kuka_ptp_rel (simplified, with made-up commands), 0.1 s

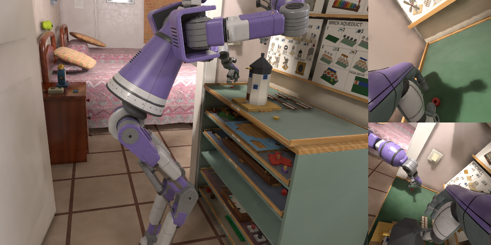R joints 129 26 -76 98 98 -69 6, 484 58 1129, 2 2 -100, 36 93 2, 28, tips 15 25 124, 23 68 125, 6 68 126, -10 40 66. L joints 50 62 -27 99 35 -69 55, 531 424 839, 0 0 -100, -87 -49 0, 16, tips 17 -25 106, 17 -69 107, 6 -43 75, -10 -40 66. Torso joints 408. Base. Camera -307 -1200 1235, 30 89 -35, 95 -30 5

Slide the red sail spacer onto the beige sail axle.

R: GRIP(27.8)
L: PTP_REL {A1 -0.50, A2 -0.60, A3 -0.29, A4 -0.78, A5 -0.80, A6 0.95, A7 0.14}
L: GRIP(11.6)
